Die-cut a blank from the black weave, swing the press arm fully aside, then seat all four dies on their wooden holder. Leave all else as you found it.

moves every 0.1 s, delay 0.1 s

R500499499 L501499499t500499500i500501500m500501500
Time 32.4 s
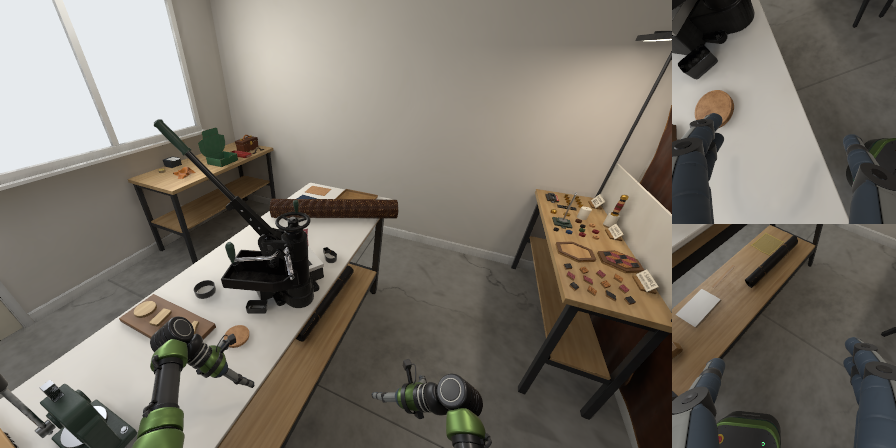C531 R545710365492580559598494521126t500425646i512574647m488574647e553665251 L424703384531582547563519425126t500575645i512426647m488426647e424649288

L500495499501498500500t500491500i500509500m500509500
L499488500501495499500t500488500i500512500m500512500
L498477499502490498500t500489500i500511500m500511500
L498466499503485497500t500493501i500505501m500505501
L499457495504482496500t500498500i500502500m500502500
L501449491504479494500t500492501i500506501m500506501
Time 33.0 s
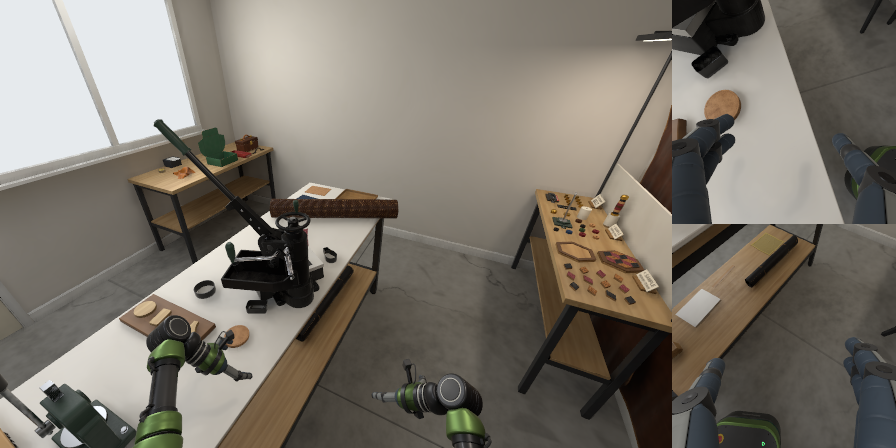C531 R545710365492580559598494521126t500425646i512574647m488574647e553665250 L424698384528581551570519431106t500562646i512439647m488439647e424651285

L503443485504479492500t500483501i500514501m500514501
L506439480504479491500t500498500i500501500m500501500
L510438474504480490500t500507499i500495499m500495499
L513439468504482489500
L515443465503485488500t500506499
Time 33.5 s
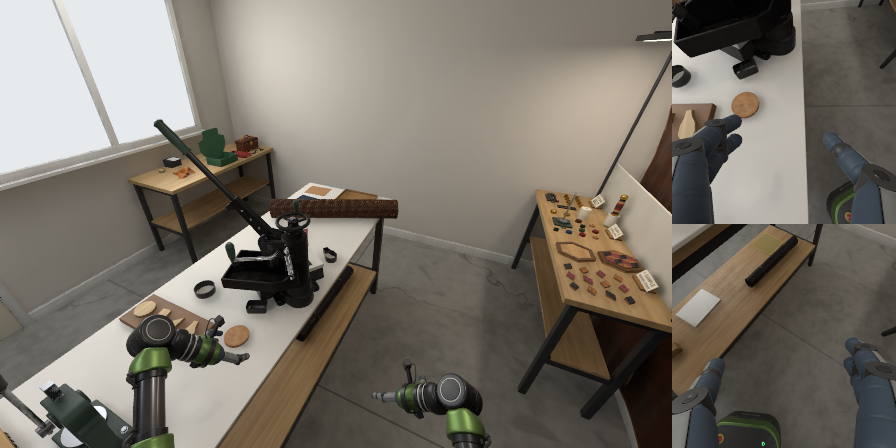C531 R545710365492580559598494521126t500425646i512574647m488574647e553665251 L425674378519575563589513457099t500558647i512442647m488442647e428658272

L516447464502487489500
L515456467501490490500
L513466473501493492500
L509478481501496494500
L505488489
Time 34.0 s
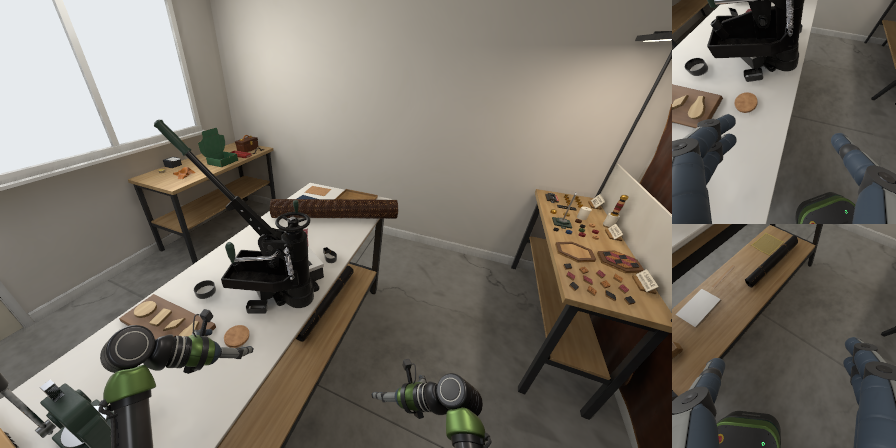C531 R545710366492580559598494521126t500425646i512574647m488574647e553665251 L430656367518572567596503471105t500561646i512440647m488440647e430661265

hold
L501498498
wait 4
L501499498
hold
hold
L500499498
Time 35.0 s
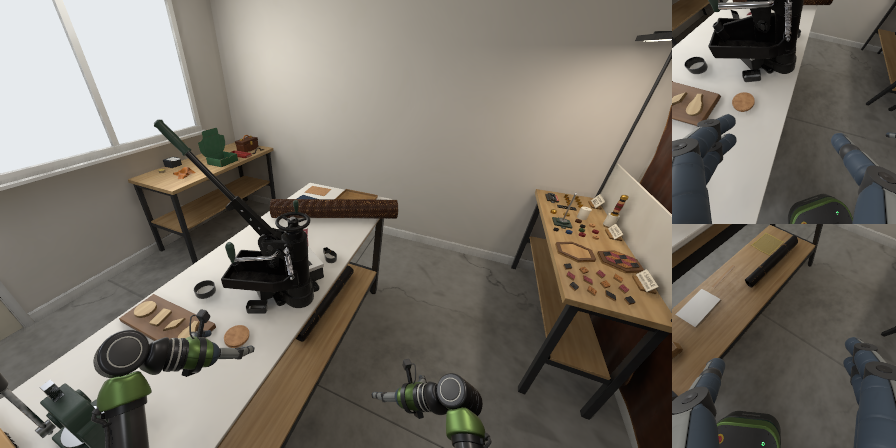C531 R545710366492580559598494521126t500425646i512574647m488574647e553665251 L431653364519571568596500473105t500561646i512440647m488440647e431661264

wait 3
B501500500
B507501500
B518502501
L500500501 B531503501
B541505502
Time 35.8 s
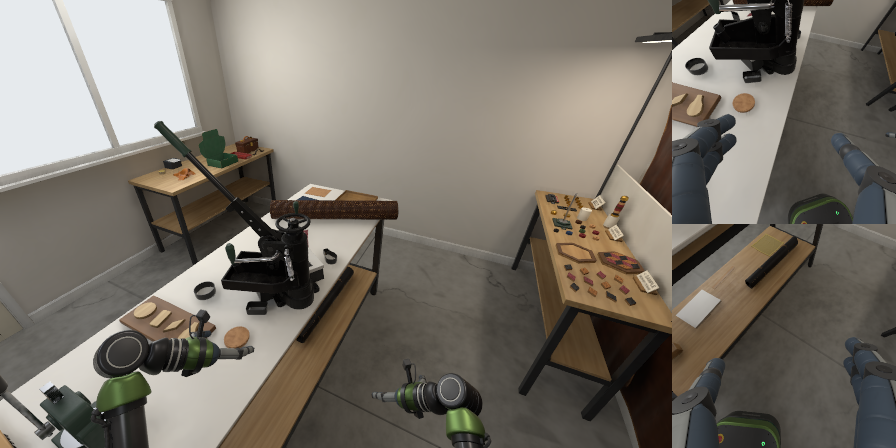C530 R545709367492580559598494521126t500425646i512574647m488574647e552665253 L431653365519570568596500473105t500561646i512440647m488440647e430661266

B548506502
B552506502
B552505501
B547505502
B540505502
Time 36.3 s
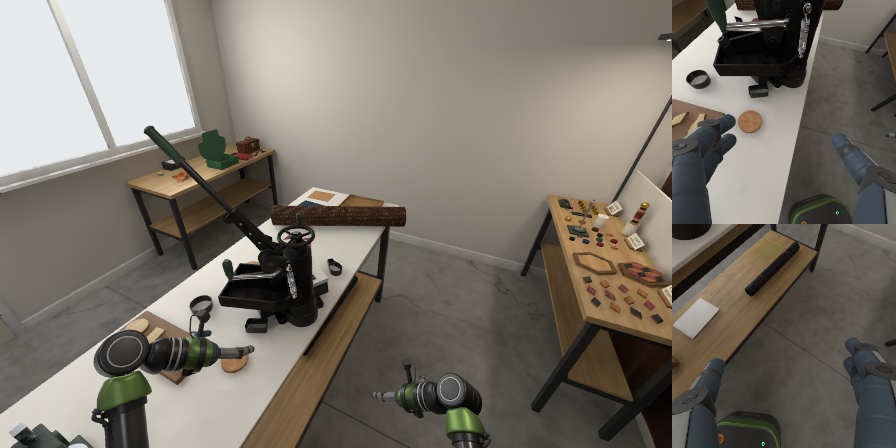C531 R545710365493581559598494521126t500425646i512574647m488574647e553665252 L431654364520571568596500473105t500561646i512440647m488440647e431661265

B530504501
R501498496 B519502500
hold
hold
hold
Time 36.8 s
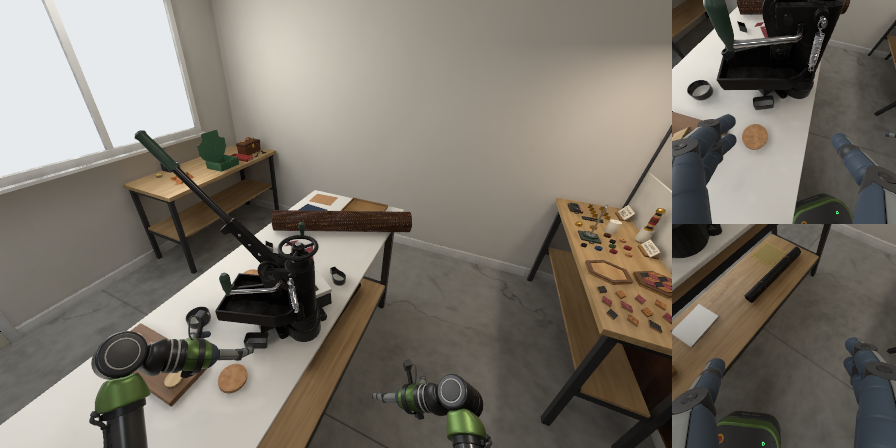C531 R546710364493581559598494521126t500425646i512574647m488574647e553665248 L431654362520571568596500473105t500561646i512440647m488440647e431661261

hold
hold
hold
hold
hold
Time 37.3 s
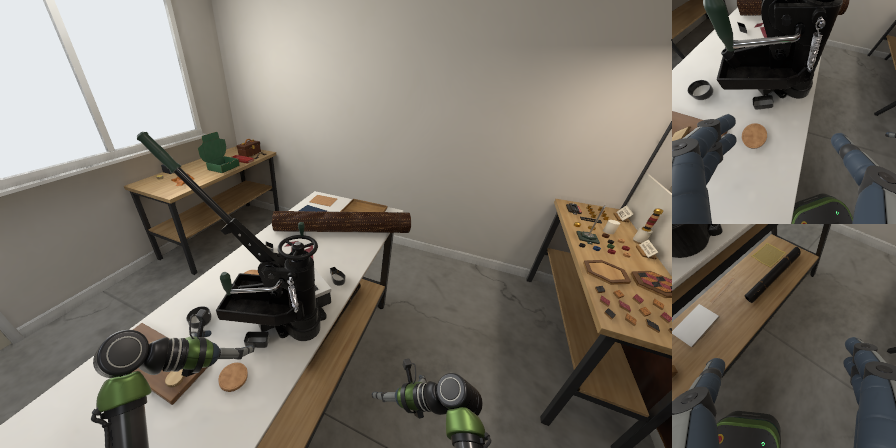C531 R545710366492580559598494521126t500425646i512574647m488574647e553665252 L431653364519571568596500473105t500561646i512440647m488440647e431661264

hold
hold
R500501499 L501501498
R500506500e500506502 L500506500e500506502
R500512501e500512502 L500512500e500512502
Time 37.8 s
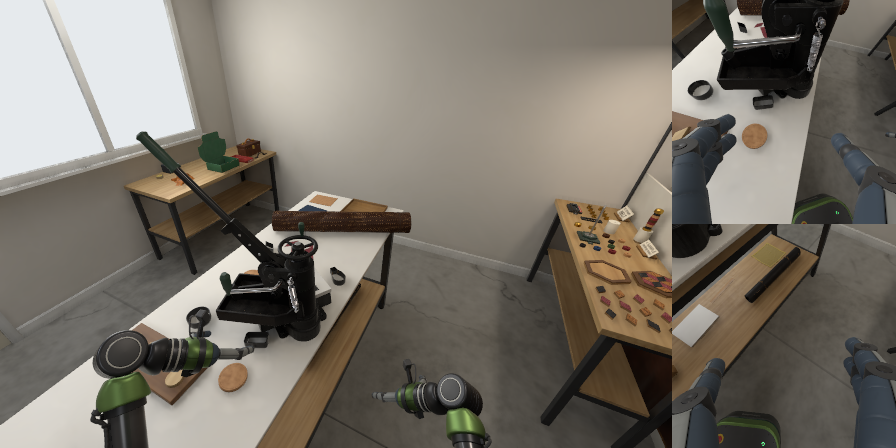C531 R545710366492580559598494521126t500425646i512574647m488574647e553665251 L431653364519571568596500473105t500561646i512440647m488440647e431661264

R500519500e500521501 L500519500e499520502
R500525499e500525501 L500525499e500525501
R500531498e500528501 L500531499e501528499
R500532498e500528501 L500532498e501529498
R501531499e500528501 L500531498e501529499
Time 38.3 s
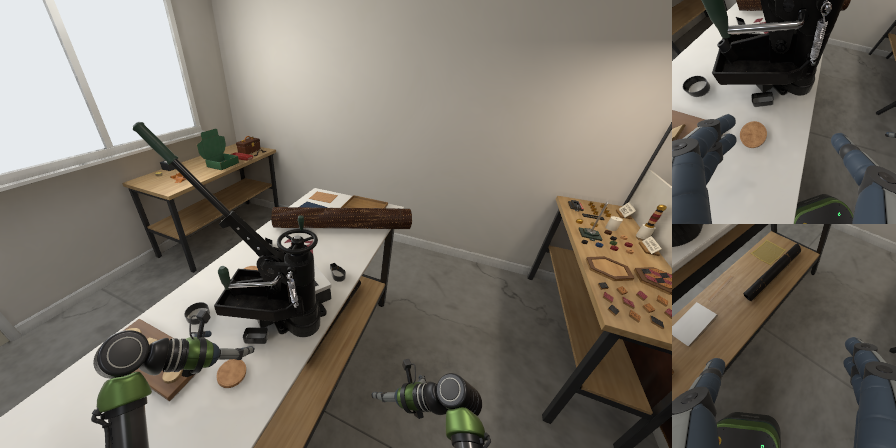C531 R545710366492580559598494521126t500425646i512574647m488574647e553665251 L431654364520571568596500473105t500561646i512440647m488440647e431661263

R501529499e500528501 L500529499e500528500
R501529499e500528501 L501528499e500528501
R500529499e500528501 L501529499e500528501
R500528499e500528501 L501527499e500528501
R500528499e500528501 L500528499e500528501
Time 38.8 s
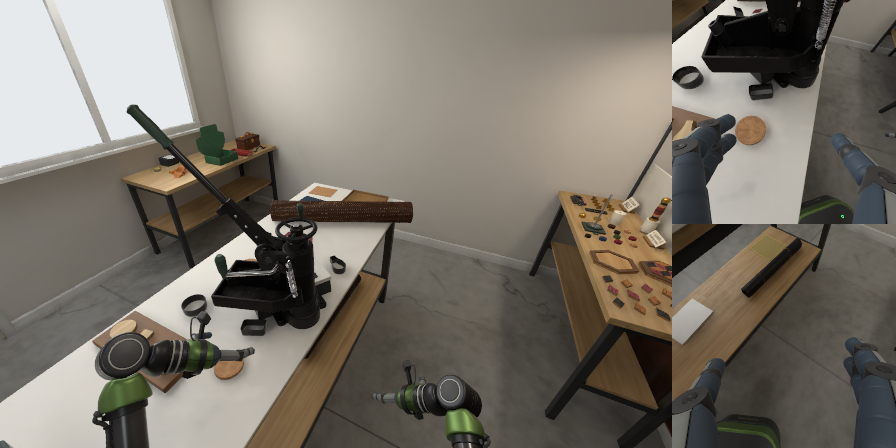C531 R545712366492580559598494521126t500425646i512574647m488574647e553665251 L431655364520571568596500473105t500561646i512440647m488440647e431661263

R500526499e500528501 L500526499e499528501
R500527499e500528501 L500527499e500528501
R500527499e500528501 L500527499e500528501
R500527499e500528501 L500526499e500528501
R500526499e500528501 L500526499e500528501
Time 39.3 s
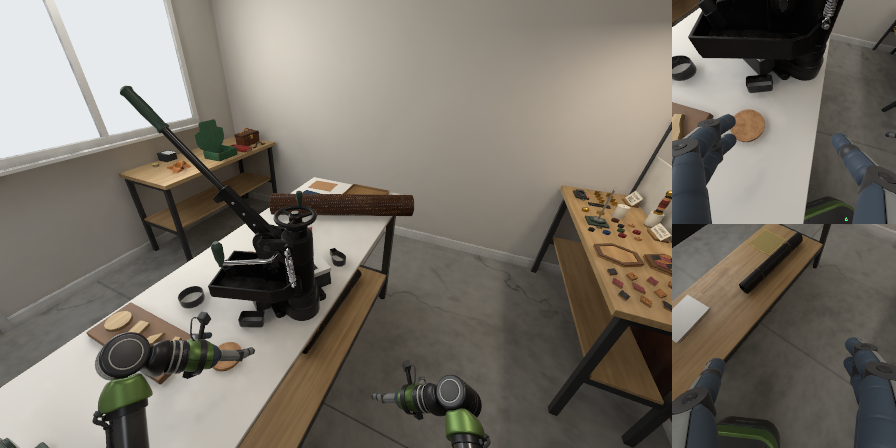C531 R545712366492580559598494521126t500425646i512574647m488574647e553666251 L431655364519571568596500473105t500561646i512440647m488440647e431663263

R500527499e500528501 L500527499e500528501
R500527499e500528501 L500528499e500528501
R500528499e500528501 L500528499e500528500
R500527499e500528501 L500527499e500528501
R500526499e500528501 L501526499e500528501
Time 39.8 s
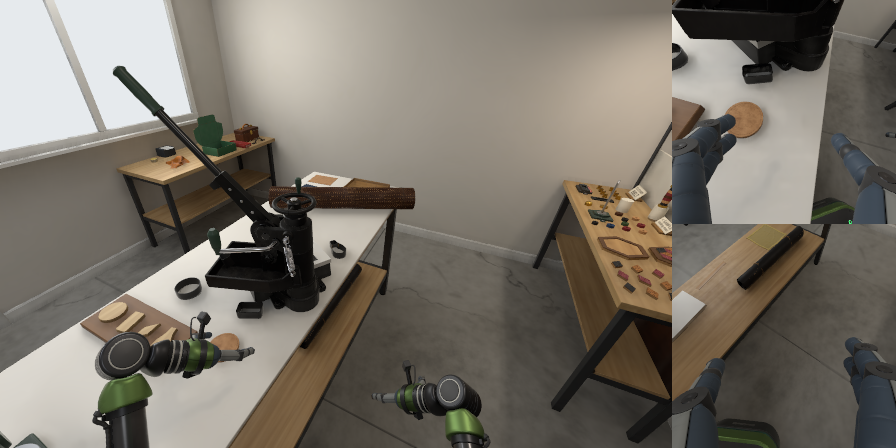C531 R545711366492580559598494521126t500425646i512574647m488574647e553665251 L431655364519571568596500473105t500561646i512440647m488440647e431661263

R500523499e500528501 L501523499e499527503
R501518499e500525501 L501517499e499524504
L500510499
hold
R500501500
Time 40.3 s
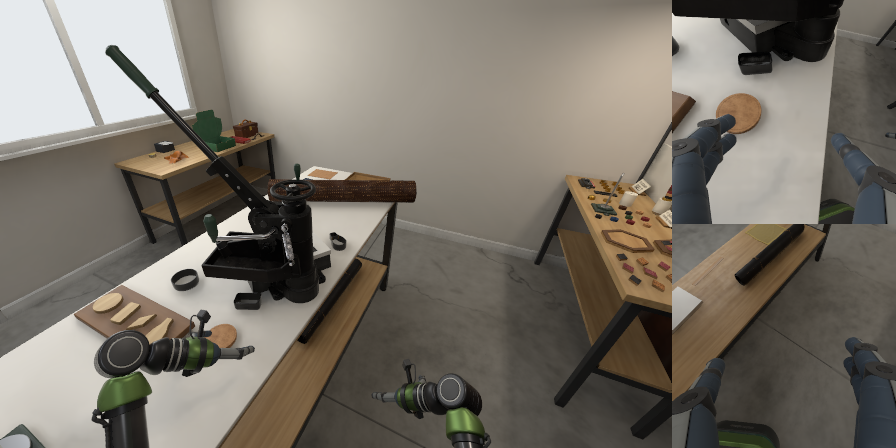C531 R545710366492580559598494521126t500425646i512574647m488574647e553665251 L431653364519571568596500473105t500561646i512440647m488440647e431661264

hold
hold
hold
L499503510500498500500
L498505522501497500500
L497508540501494500500
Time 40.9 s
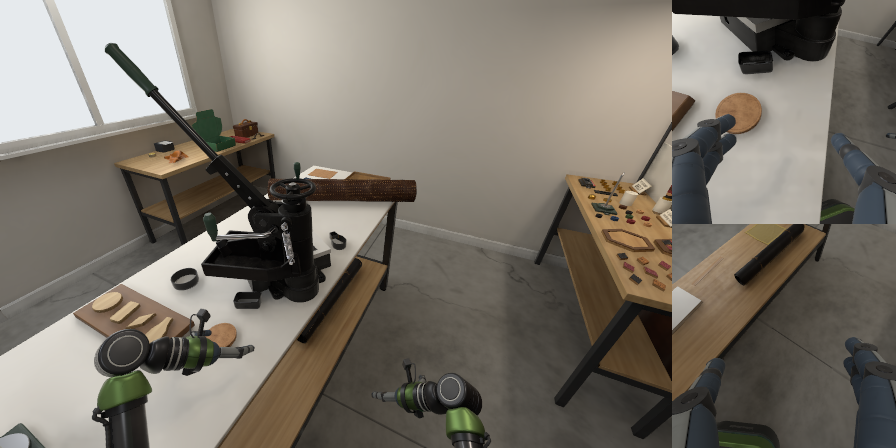C531 R545710366492580559598494521126t500425646i512574647m488574647e553665251 L431654365519571568596500473105t500561646i512440647m488440647e430661264

L495511554502492500500
L494513564502490500500
L494514570502490500500
L493514572503489500500
L493515572503489500500
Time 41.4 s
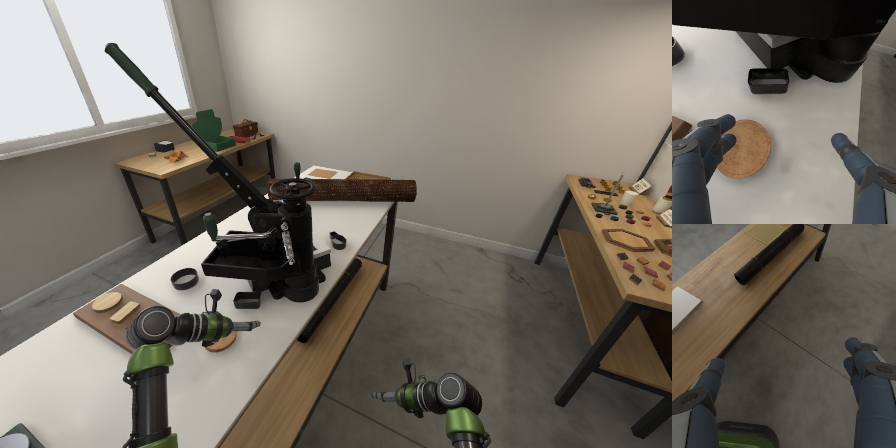C531 R545710366492580559598494521126t500425646i512574647m488574647e553665251 L429658388512570571599500484105t500562646i512440647m488440647e429657275

L494514570503489500500
L494513566503490500500
L495511555502492501500
L496508542502494501500
L498504525
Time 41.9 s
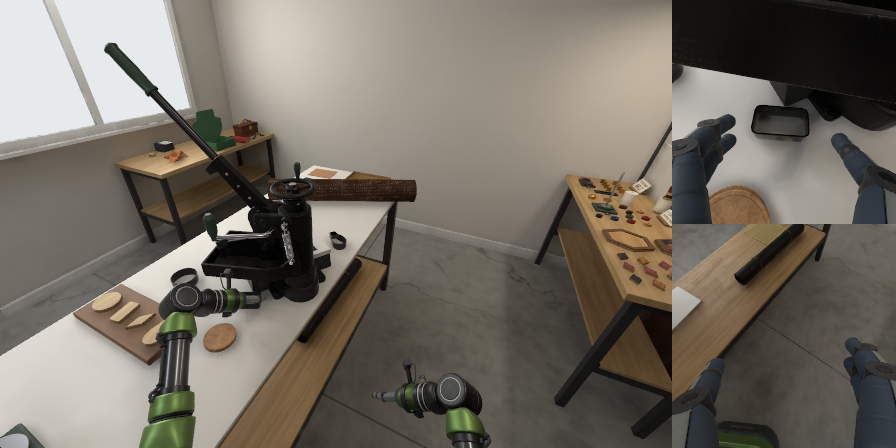C531 R545710366492580559598494521126t500425646i512574647m488574647e553665251 L427664414502568574600500497105t500562646i512440647m488440647e428648290

L499501512501497500500
hold
hold
hold
hold
L501506501500501500500t500496500i500504500m500504500
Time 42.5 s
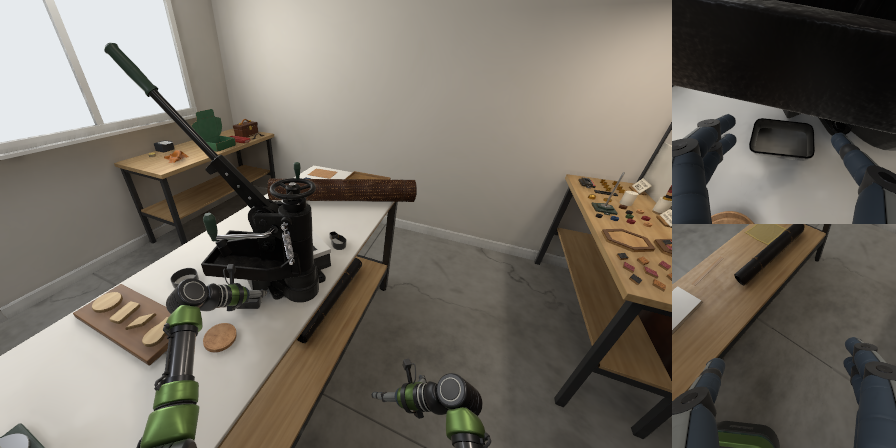C531 R545710366492580559598494521126t500425646i512574647m488574647e553665251 L426665419500567574600500500105t500562646i512440647m488440647e428645295

L501513503500502500500
L501519505t500496500i500504500m500504500
L500522505t500496500i500504500m500504500
L500522503500501500500t500496500i500504500m500504500
L500519501t500496500i500504500m500504500
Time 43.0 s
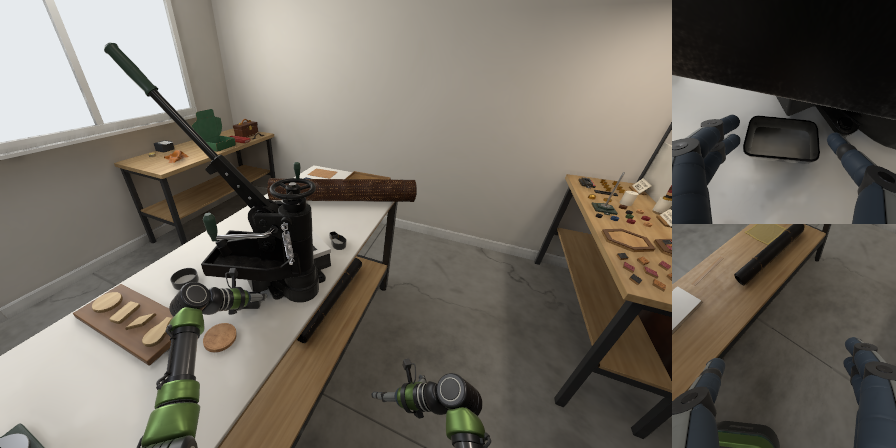C531 R545710366492580559598494521126t500425646i512574647m488574647e553665251 L427671420501567574600500498094t500556646i512445647m488445647e428645295

L500513500t500496500i500504500m500504500
Lt500496500i500504500m500504500
Lt500496500i500504500m500504500
Lt500496500i500505500m500505500
L501500499t500496500i500505500
Lt500501500i500499500m500505500
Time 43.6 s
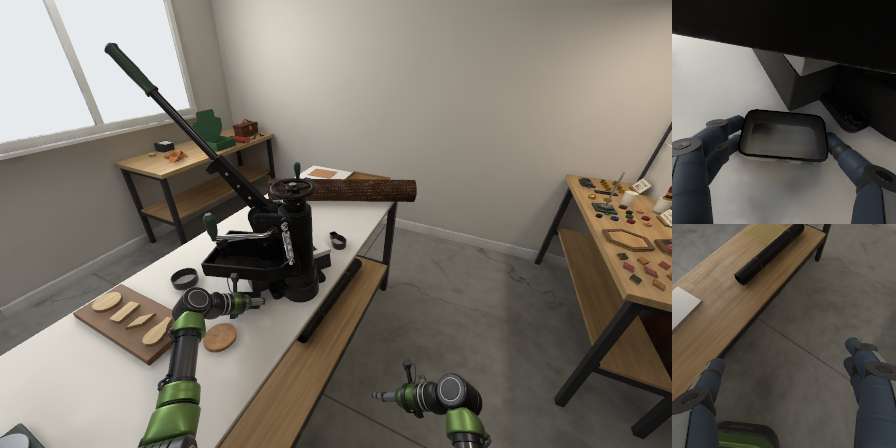C531 R545710366492580559598494521126t500425646i512574647m488574647e553665251 L427675421501567574600500498082t500550646i512451647m488450647e428644296

Lt500501500i500499500m500505500
Lt500499500i500501500m500501500
Lt500487499i500509500m500508500
Lt500476497i500518499m500516499
R501497499 L500498499t500470495i500524498m500523498
R502489497501501500500 L500490498t500472496m500524498
R503477494502502501500 L501481495t500471495i500527497m500527497
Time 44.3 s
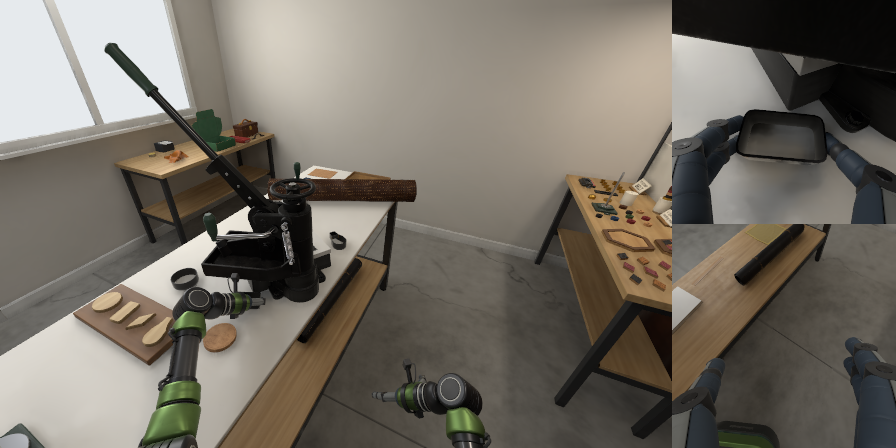C531 R545710366492580559598494521126t500425646i512574647m488574647e553665251 L427675421501567574600500498078t500546645i512451647m488451646e428644296

R505461491503504502500 L501473481500499500500
R506447488504505502500 L501472465500498500500
R508437486504506503500 L501474448500497500500
R508431485505507503500 L501475439500497500500
R509428485505508503500 L502476435499497500500
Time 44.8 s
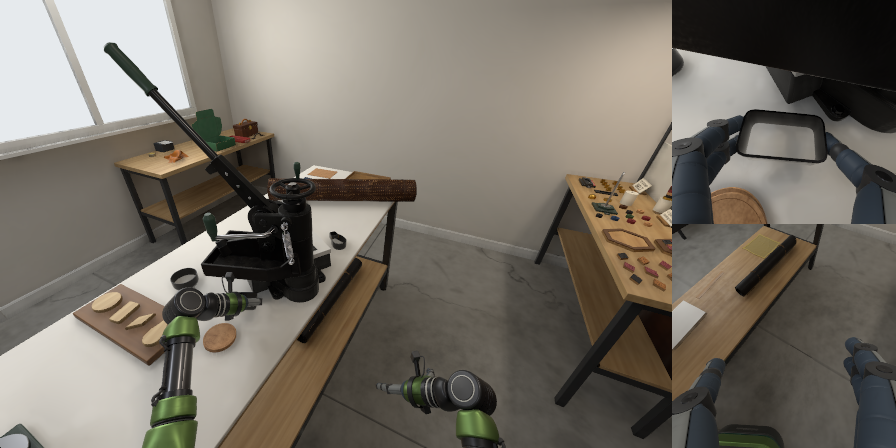C531 R547692362494578563599496515126t500425646i512574647m488574647e552665247 L427666410500567574600500500078t500546645i512452647m488451646e429649289

R509428484505508502500 L502477434499497500500
R509428485505507502500 L502478433499496500500
R509428485505507502500 L502478432499496500500
R508430485505507502500 L502478432499496500500
R508435486505507502500 L502478432499496500500
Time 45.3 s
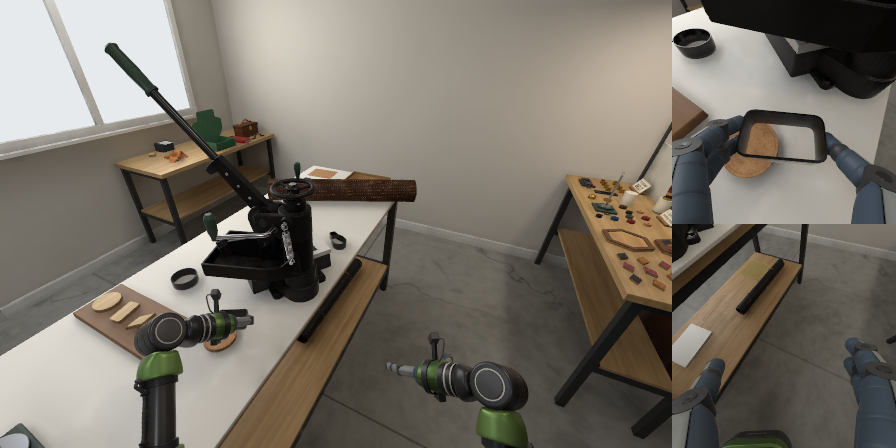C531 R551664357498573568600498504126t500425646i512574647m488574647e552665246 L427658385496568573600500505078t500546645i512452647m488451646e432659271

R506447488504506502500 L502478433
R505459491 L502478433499497500500
R503475494502502501500 L502479437499497500500
L502481441499497500500
L501484452499497500500
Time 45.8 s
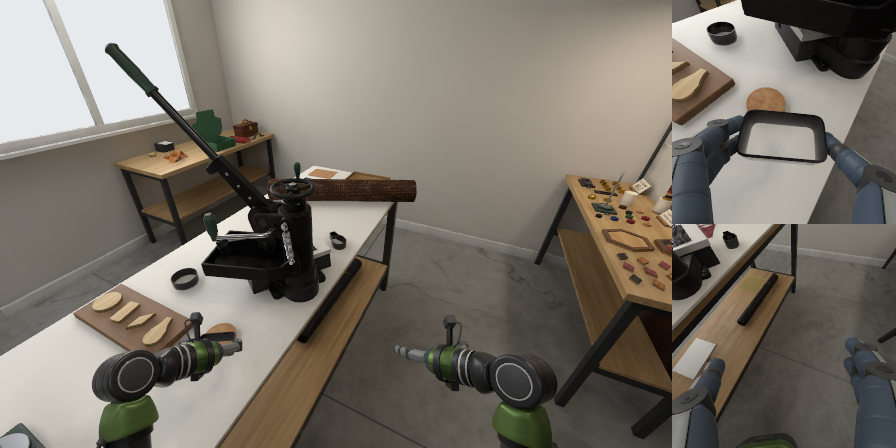C531 R553646354501570572600500498126t500425646i512574647m488574647e553665251 L427650359493569572600500509078t500546645i512452647m488451646e436664254

L501488463
L500492477
hold
L500498495
hold
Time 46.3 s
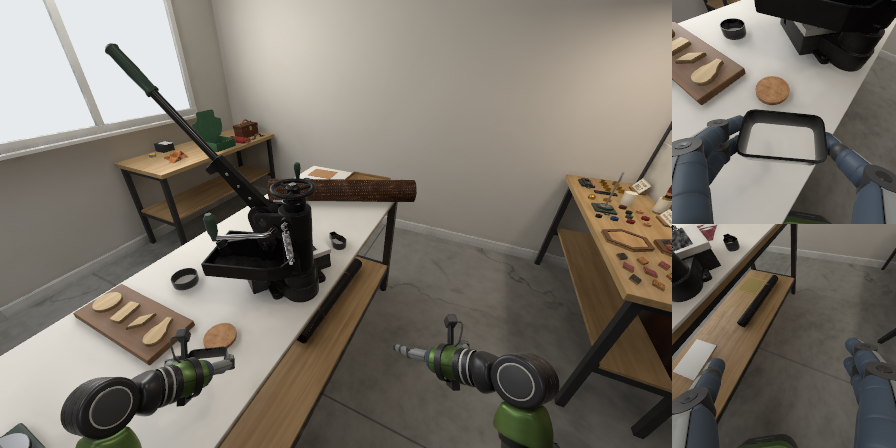C531 R553646354501570572600500498126t500425646i512574647m488574647e553665252 L427646348492569571599500511078t500546645i512452647m488451646e438665246

hold
hold
hold
R500499498
R500498498
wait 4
B498501498
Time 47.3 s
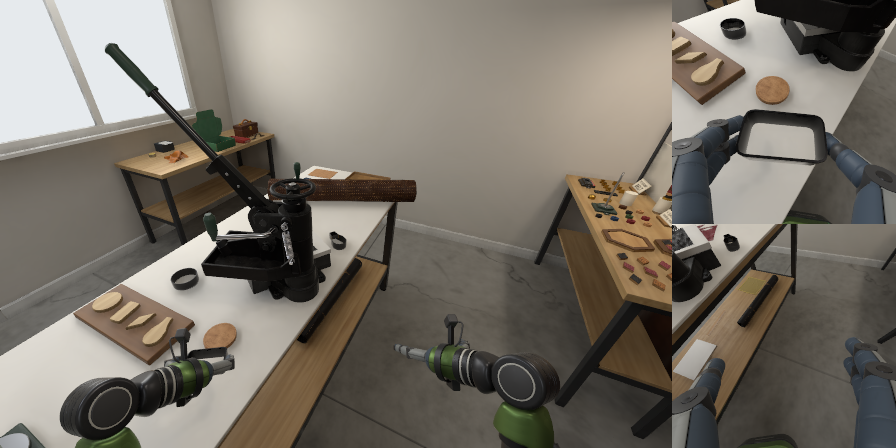C531 R553645353501570572600500498126t500425646i512574647m488574647e554665251 L427646348492569571599500511078t500546645i512452647m488451646e438665246

B493503493
B486506486
B478510478
R500498496 B470514470
B463518462
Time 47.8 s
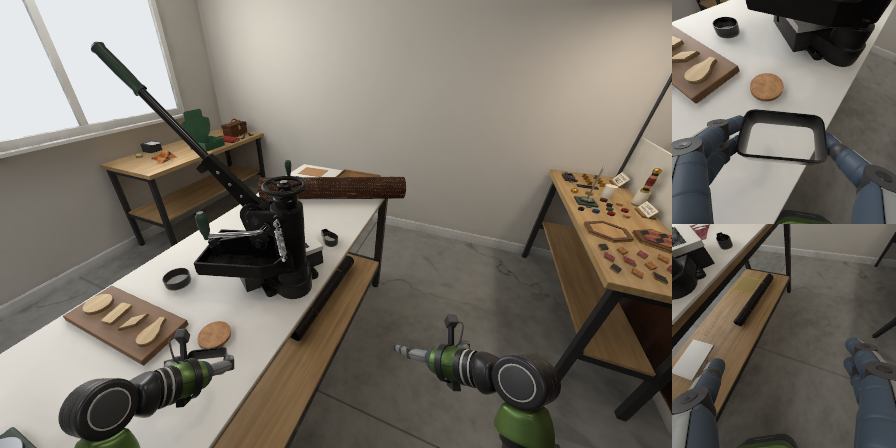C531 R553646352501570572600500498126t500425646i512574647m488574647e553665252 L427646347491570571599501511078t500546645i512452647m488451646e438665246

B456521455
B451524450
B446527445
B443529440
B439531436
